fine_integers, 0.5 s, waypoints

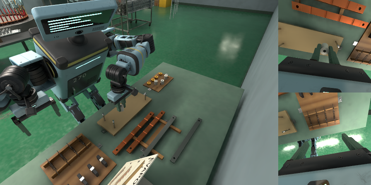R 340 -361 208, 1 0 -100, 0 -100 0, 110. L 467 -56 122, -1 1 -100, 0 -100 -1, 25. Base. Camera 879 -412 674, -48 59 -65, 78 62 -2
34050,-36123,20782,31394,15,152,11000,46685,-5620,12239,-31341,1,159,2513,0,0,0

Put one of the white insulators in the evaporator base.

34007,-36117,20802,31407,14,162,11000,46976,-11667,10658,-31389,21,62,2096,-3,2,1
